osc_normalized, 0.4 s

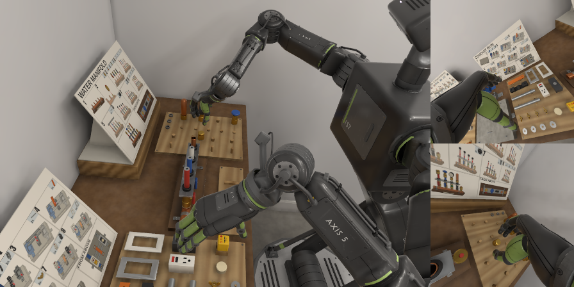R 510 -295 966, 1 -3 -100, 53 -85 3, 39, tips 15 20 125, 24 74 125, 6 74 125, -10 40 66, -21 39 60. L 519 299 1113, 0 0 -100, -100 0 0, 96, tips 15 12 123, 21 -106 124, 4 -106 125, -13 -107 122, -28 -104 102. Base. Camera 584 650 1635, -11 -76 -64, -99 8 8

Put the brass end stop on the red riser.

[-0.081, -0.430, -0.311, 0.039, 0.019, 0.038, 0.18, 0.000, 0.000, 0.000, 0.000, 0.000, 0.000, 0.000, 0.000, 0.000, 0.000, 0.000, 0.000, 0.000, 0.000, 0.000, -0.001, -0.005, 0.002, 0.000, 0.000, 0.000, -1.00, 0.000, 0.000, 0.000, 0.000, 0.000, 0.000, 0.000, 0.000, 0.000, 0.000, 0.000, 0.000, 0.000, 0.000, 0.000, 0.000, 0.000, 0.000]
